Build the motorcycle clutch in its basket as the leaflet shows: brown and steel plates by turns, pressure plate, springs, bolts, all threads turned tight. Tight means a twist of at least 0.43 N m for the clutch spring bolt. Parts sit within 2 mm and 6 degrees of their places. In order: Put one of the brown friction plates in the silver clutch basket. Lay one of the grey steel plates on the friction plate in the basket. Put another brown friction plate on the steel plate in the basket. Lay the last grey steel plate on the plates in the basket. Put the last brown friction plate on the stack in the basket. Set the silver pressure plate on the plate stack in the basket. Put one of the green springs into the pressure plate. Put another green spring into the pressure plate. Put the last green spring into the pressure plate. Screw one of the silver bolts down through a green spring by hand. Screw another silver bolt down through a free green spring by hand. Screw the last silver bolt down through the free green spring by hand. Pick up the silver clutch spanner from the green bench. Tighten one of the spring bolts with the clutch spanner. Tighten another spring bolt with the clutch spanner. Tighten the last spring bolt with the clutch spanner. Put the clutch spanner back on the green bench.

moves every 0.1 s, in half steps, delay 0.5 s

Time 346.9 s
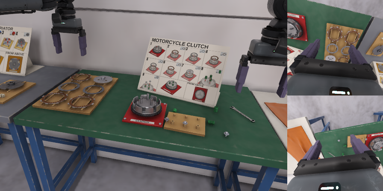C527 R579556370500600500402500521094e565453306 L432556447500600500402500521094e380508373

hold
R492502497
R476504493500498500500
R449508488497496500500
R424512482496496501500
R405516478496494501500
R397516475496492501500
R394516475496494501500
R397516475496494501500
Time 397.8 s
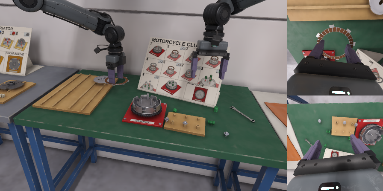C527 R562568424499599488400500504094e612477381 L474596475500600500541500591068e400504449

L573500434500508500500
L561500445500506500500
L543500461500504500500
L523500478
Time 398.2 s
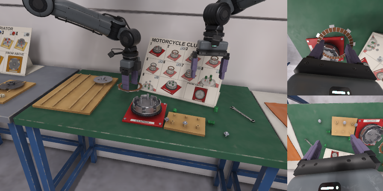C527 R562568424499599488400500504094e612477381 L491596459500600500546500589068e411507446

L509500492
hold
hold
hold
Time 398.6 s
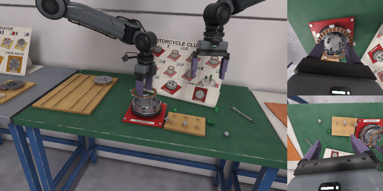C527 R562568424499599488400500504094e612477381 L505596447500600500550500587068e424509444

hold
L500512500500502500500
L500526500
L501534499
L500538500
L500532500
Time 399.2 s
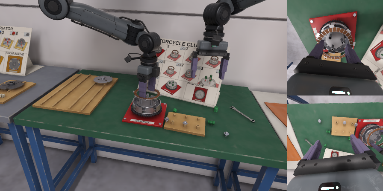C527 R562568424499599488400500504094e612477381 L508596444500600500551500586068e427509443

L500524500
L501514501
L500506500
hold
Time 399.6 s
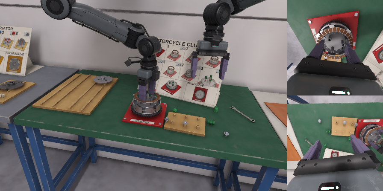C527 R562568424499599488400500504094e612477381 L508601443500600500551500586068e429509445

hold
L500500500499500499495
hold
hold
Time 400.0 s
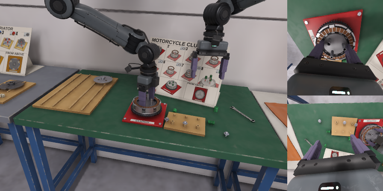C527 R562568424499599488400500504094e612477381 L508607444500600500551500586068e431509446

hold
hold
hold
L500488500501500501504
L500474500
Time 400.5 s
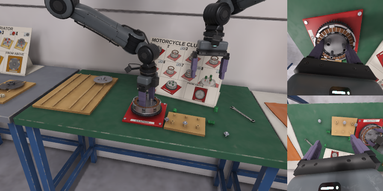C527 R562568424499599488400500504094e612477381 L508607444500600500551500586067e431509446

L499458499
L497448503500500500473
L487460507
L473482515500502500500
L450498529500504500500
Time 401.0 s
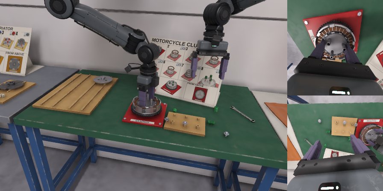C527 R562568424499599488400500504094e612477381 L508606444500600500551500586063e431509446

L429506545500504500500
L415510556500506500500
L412512564499506501500
L416512569499506501500e445480532
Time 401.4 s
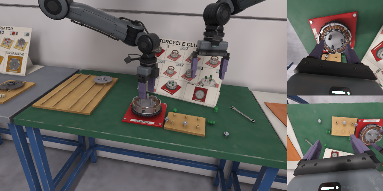C527 R562568424499599488400500504094e612477381 L507597444500600500551500586067e426509443

L422512572500506500500
L426512579500506500500
L429512579500506500500
L434512582500506500500
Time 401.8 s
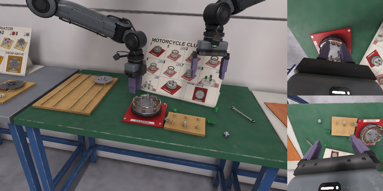C527 R562568424499599488400499504094e612477381 L493597453500600500554500584036e413508446

L437512587500506500500
L444510591500504500500
L448510593500504500500
L453512597500506500500
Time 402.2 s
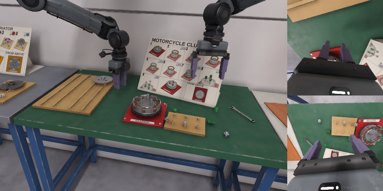C527 R562568424499599489400499504094e612477381 L477599467500600500558500582036e402503453

L457512599500506500500
L465510599500506500500
L471510593500506500500
L480508573
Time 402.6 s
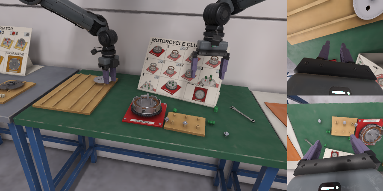C527 R562568424499599489400500504094e612477381 L461602488500600500562500579036e397498461

L485506548501502501500
L493504524
hold
L500502500
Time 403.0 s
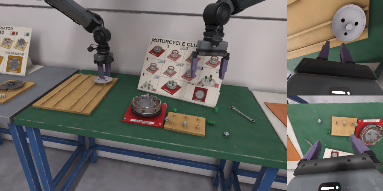C527 R562568424499599489400500504094e612477381 L451605510500600499565501576036e401494471

hold
hold
hold
L500510500
